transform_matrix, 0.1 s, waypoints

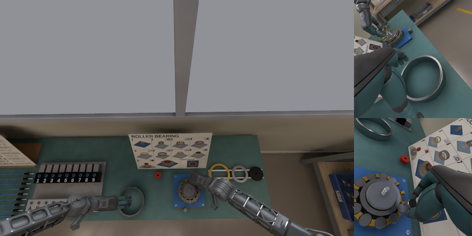R 208 -98 86, 1 0 -100, 44 90 1, 8, tips 15 30 124, 16 61 125, 7 45 63, -10 42 56. L 98 321 98, 0 0 -100, -2 100 0, 96, tips 15 30 113, 21 -123 113, 4 -123 114, -13 -124 111. Base. Head 0 69. Camera 216 0 1031, 36 0 -93, 0 -100 0
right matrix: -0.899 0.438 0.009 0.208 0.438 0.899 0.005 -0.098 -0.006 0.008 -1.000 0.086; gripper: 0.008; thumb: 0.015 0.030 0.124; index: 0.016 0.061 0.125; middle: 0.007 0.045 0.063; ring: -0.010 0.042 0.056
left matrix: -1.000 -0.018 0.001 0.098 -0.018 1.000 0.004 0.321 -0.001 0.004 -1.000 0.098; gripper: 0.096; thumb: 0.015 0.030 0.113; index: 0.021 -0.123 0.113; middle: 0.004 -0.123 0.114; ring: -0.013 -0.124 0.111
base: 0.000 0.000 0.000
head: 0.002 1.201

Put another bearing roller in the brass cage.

right matrix: -0.957 0.292 -0.001 0.214 0.292 0.957 0.006 -0.068 0.002 0.005 -1.000 0.076; gripper: 0.000; thumb: 0.017 0.047 0.119; index: 0.018 0.044 0.120
left matrix: -1.000 -0.018 0.000 0.098 -0.018 1.000 0.003 0.321 -0.001 0.003 -1.000 0.098; index: 0.021 -0.123 0.112
head: -0.001 1.202
